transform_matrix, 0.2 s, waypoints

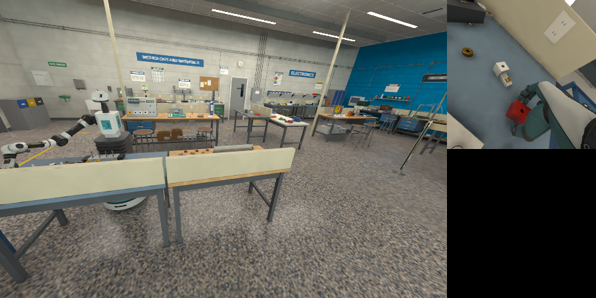R 595 -526 25, 0 0 -100, 98 18 0, 50, tips 15 15 124, 24 80 126, 6 79 125, -10 40 66, -21 39 60. Base. Camera 2076 786 819, -87 28 -40, 28 96 6
matrix: -0.178 0.984 0.003 0.595 0.984 0.178 0.002 -0.526 0.002 0.004 -1.000 0.025; gripper: 0.050; thumb: 0.015 0.015 0.124; index: 0.024 0.080 0.126; middle: 0.006 0.079 0.125; ring: -0.010 0.040 0.066; little: -0.021 0.039 0.060
base: 0.000 0.000 0.000

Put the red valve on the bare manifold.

matrix: -0.178 0.984 0.004 0.596 0.984 0.178 0.002 -0.527 0.002 0.004 -1.000 0.026; thumb: 0.015 0.014 0.124; middle: 0.006 0.080 0.125; ring: -0.010 0.040 0.065
